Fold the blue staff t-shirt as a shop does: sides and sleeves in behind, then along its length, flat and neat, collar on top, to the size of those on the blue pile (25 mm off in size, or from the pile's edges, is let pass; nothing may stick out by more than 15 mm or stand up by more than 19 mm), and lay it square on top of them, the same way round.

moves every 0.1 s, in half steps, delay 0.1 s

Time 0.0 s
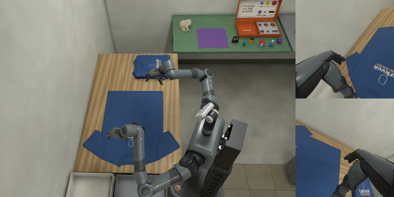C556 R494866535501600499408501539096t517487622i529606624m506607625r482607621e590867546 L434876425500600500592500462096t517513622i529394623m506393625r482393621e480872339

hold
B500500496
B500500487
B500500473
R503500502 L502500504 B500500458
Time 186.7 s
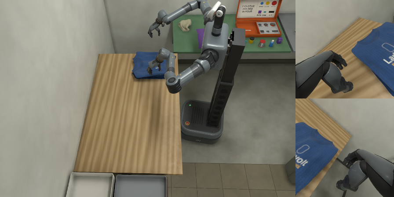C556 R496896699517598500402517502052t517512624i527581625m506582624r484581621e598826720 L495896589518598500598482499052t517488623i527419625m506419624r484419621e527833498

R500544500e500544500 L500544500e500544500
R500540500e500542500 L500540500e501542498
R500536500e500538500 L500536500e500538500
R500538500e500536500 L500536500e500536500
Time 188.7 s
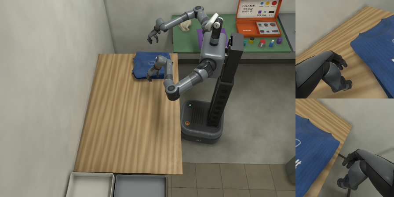C556 R493916699523597493404524517045t517517624i526578625m506579624r485579621e594850719 L491915588523597506596476514045t517483623i526422625m506421624r485422621e526854499

R484500504495522492500 L483496497505478491500
R485500502496524491500 L483498497505476491500
R483500501496524491500 L483498497505476491500
R482500503496526491500 L483498497503474490500
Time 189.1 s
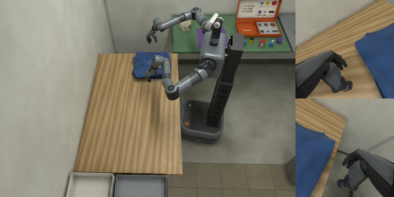C556 R490916700527595485411531532046t517516624i526578625m506578624r485579621e588852718 L488915588528595514590469529046t517485623i526422625m506421624r485422621e525855501

R482500503494526490500 L480498498503472490500
R482500503494528490500 L481500500506472490500
R480500502494528490500 L482500499506472490500
R481502500494528490500 L482498499504472489500
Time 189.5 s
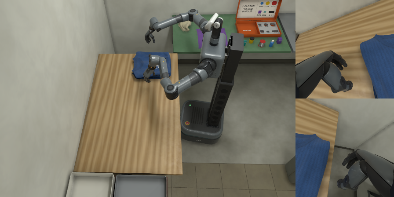C556 R486916700531592475422539548046t517516624i526578625m506578624r485579621e582854715 L484914588531592524580461546046t517485623i526422625m506421624r485422621e524856503

R481500500494528490500 L481500500504472489500e493498512
R483500501494530490500 L482500503506470490500
R483500501494530490500 L483500501506470490500
R483502501493530489500 L483500501504470489500
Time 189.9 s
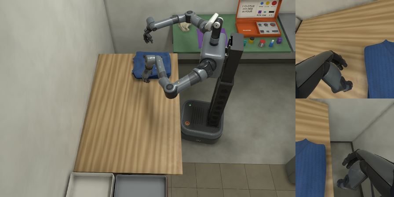C556 R482916700531588465437547562046t517516624i526578625m506578624r485579621e575856712 L480914589532588535564453560046t517485623i526422625m506421624r485422621e523856505

R482500499493530489500 L485500502504470489500
R484502500491528492500 L484502504510472492500
R484504500489526496500 L484506504513474494500
R485506498486526496500 L485506505514476497500
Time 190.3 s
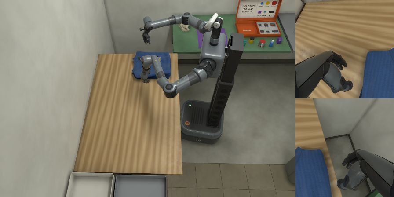C556 R478916700528583452456556570046t517516624i526578625m506578624r485579621e568857707 L476915589529583547546445569046t517485623i526422625m506421624r485422621e522858507

R485508498486524496500 L488508504514476497500
R485512498486524496500 L486512503514476497500
R485514498488524497500 L485514502514476497500
R488518497488522497500 L486518503514478497500
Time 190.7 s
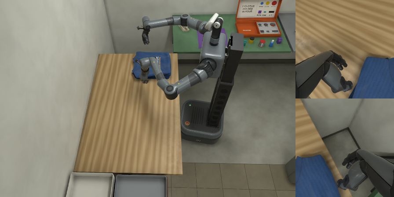C556 R474918699521576439471564571046t517516624i526578625m506578624r485579621e564859704 L473916591522577560532436570046t517485623i526422625m506421624r485422621e523860506

R489520496487522499500 L487518506514478497500
R489520496487522499500 L488520504514478497500
R487520495488522497500 L490520506513478498500
R487520495488522497500 L490520506513478498500
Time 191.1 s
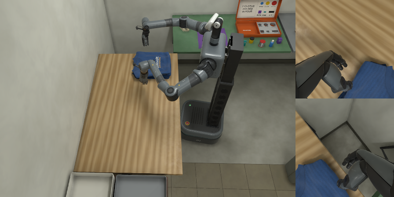C556 R471922697511570429484572568046t517516624i526578625m506578624r485579621e562861701 L470920592513570570518429568046t517485623i526422625m506421624r485422621e525864505

R488522493488520497500 L488520504513480498500e505510496
R491522495489518498500e489506491 L488522504511480497500
R490520494489518498500 L490520506511482497500
R490518497489518498500 L493520508511482497500
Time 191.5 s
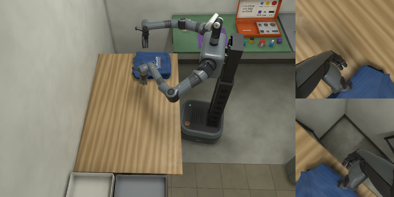C556 R468926696501563422495578563046t517516624i526578625m506578624r485579621e559864698 L467925594503563577507423563047t517485623i526422625m506421624r485422621e526867504

R492520493490516497500 L492520505509484496500
R494520494492516498500 L492518505508486498500
R492518493492514498500 L494518506508486498500
R494516494492512498500 L495516504508486498500
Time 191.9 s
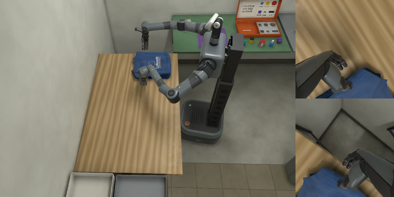C556 R466931694492557419504582557046t517516624i526578625m506578624r485579621e557865696 L465929595495558582498418558047t517485623i526422625m506421624r485422621e528870504

R493512496494510499500 L495512504507488500500
R497508498497508501500 L497508501
L500504500
R502498501500500500500 L502500501500500500500
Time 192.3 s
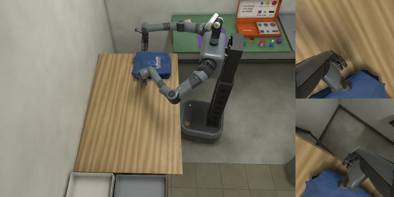C556 R465933693487554417508584554046t517516624i526578625m506578624r485579621e556867694 L464931596489554583494416554047t517485623i526422625m506421624r485422621e529873504

L502500501
hold
R501502498
R501504494 L499502506
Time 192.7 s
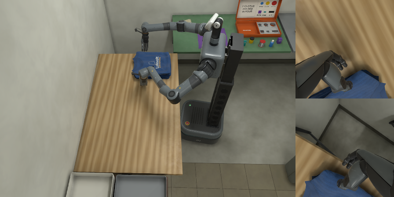C556 R465933693487554417508584554046t517516624i526578625m506578624r485579621e556867694 L464931596489554583494416554047t517485623i526422625m506421624r485422621e529873504

R499506490 L499504513
R498506485 L499508518
R496508479 L498508520
R497508477 L498508522
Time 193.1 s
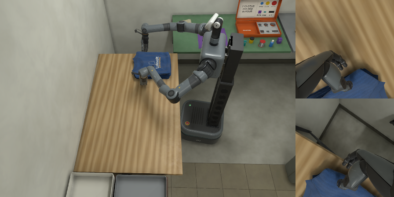C556 R465934691487554417508584554046t517516624i526578625m506578624r485579621e556867694 L463933599490554583494416554047t517485623i526422625m506421624r485422621e528873506

R498506476 L498506522
R498504476 L498504522
R497504477 L498502522
R498504480 L499502521
